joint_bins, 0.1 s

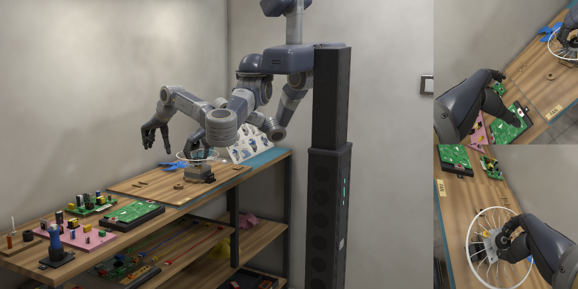R joints 18 36 -67 101 24 -78 18, 435 48 929, -1 -1 -100, 75 66 -1, 43, tips 15 18 124, 24 76 125, 6 76 125, -10 40 63, -21 40 56. L joints 95 77 -84 118 76 -64 9, 409 335 1040, 0 -1 -100, -98 22 0, 96, tips 15 12 123, 24 -106 124, 6 -106 125, -10 -40 66, -21 -39 59. Torso joints 636. Base. Camera -680 1646 1476, 52 -82 -24, -84 -53 -2

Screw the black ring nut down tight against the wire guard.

130 138 128 116 164 133 81 114 128 128 128 128 128 128 128 128 128 128 128 128 127 128 129 128 128 128 128 128 128 128 255 128 128 128 128 128 128 128 128 128 128 128 128 128 128 128 128 128 128 128
